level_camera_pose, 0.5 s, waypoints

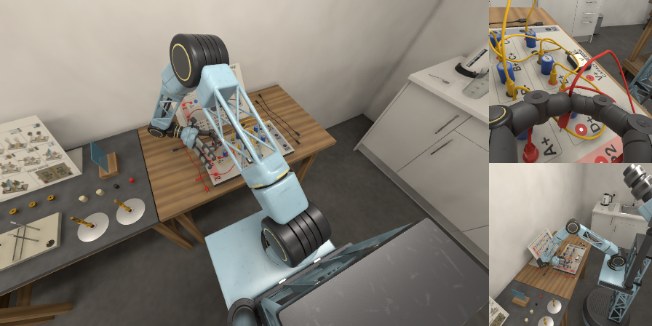R -128 689 578, 93 35 -10, -6 -11 -99, 0, tips 0 -11 159, 30 123 159, 0 8 161, -30 126 155. Base. Camera 789, 0 83 56, 100 0 0
R468672394593535490494489401000t500500500i500500500m500500500r500500500 B500500500

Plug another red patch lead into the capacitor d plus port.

R468672391593535491494489401000t500516489i500504496m500475482r500499500
